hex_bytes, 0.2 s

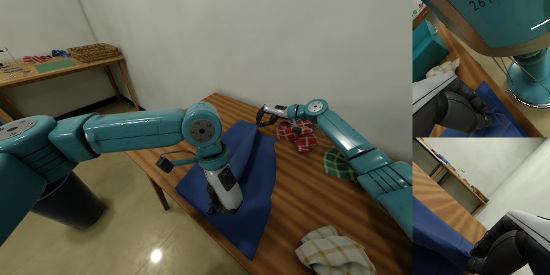R 243 409 542, -32 90 30, -66 -44 61, 1, tips 16 31 124, 21 47 125, 6 47 126. L 25 372 157, -17 97 15, -73 -23 65, 0, tips 14 -42 125, 20 -56 126, 5 -57 124. Base. Head -9 43. Camera 480, 0 68 73, 100 0 0

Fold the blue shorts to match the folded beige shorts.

7FD7348287DF8187BFFFF8008008008008008008008008007F66BF8A87807F782FFFF800800800800800800800800800800800800800800
